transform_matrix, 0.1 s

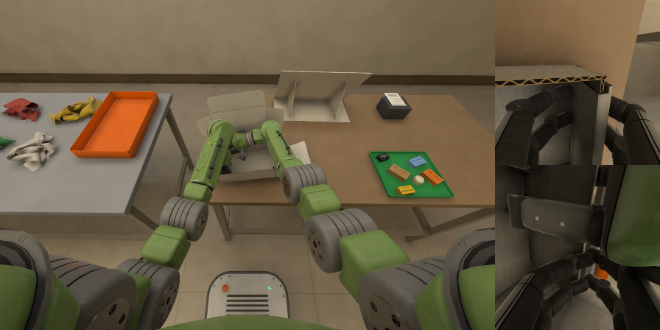R 651 128 78, 6 88 -48, -17 48 86, 0, tips 18 12 137, 18 18 151, -18 15 150, -18 6 141. L 566 126 21, 0 13 -99, -4 99 13, 4, tips 18 8 145, 18 -12 144, -18 -12 145, -18 8 144. Base. Head 0 55. Camera 103 0 737, 57 0 -82, 0 -100 0
right matrix: -0.983 -0.171 0.065 0.651 -0.026 0.481 0.876 0.128 -0.181 0.860 -0.477 0.078; gripper: 0.000; thumb: 0.018 0.012 0.137; index: 0.018 0.018 0.151; middle: -0.018 0.015 0.150; ring: -0.018 0.006 0.141
left matrix: -0.999 -0.036 -0.005 0.566 -0.036 0.990 0.134 0.126 0.000 0.134 -0.991 0.021; gripper: 0.004; thumb: 0.018 0.008 0.145; index: 0.018 -0.012 0.144; middle: -0.018 -0.012 0.145; ring: -0.018 0.008 0.144
base: 0.000 0.000 0.000
head: 0.000 0.961

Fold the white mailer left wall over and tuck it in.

right matrix: -0.984 -0.167 0.058 0.645 -0.033 0.493 0.869 0.127 -0.174 0.854 -0.491 0.073; thumb: 0.018 -0.004 0.147; index: 0.018 0.004 0.147; middle: -0.018 0.004 0.146; ring: -0.018 -0.004 0.146
left matrix: -0.999 -0.035 -0.006 0.567 -0.036 0.991 0.126 0.124 0.002 0.126 -0.992 0.022; gripper: 0.000; thumb: 0.018 -0.019 0.126; index: 0.018 0.025 0.120; middle: -0.018 0.025 0.119; ring: -0.018 -0.031 0.114
head: 0.001 0.961
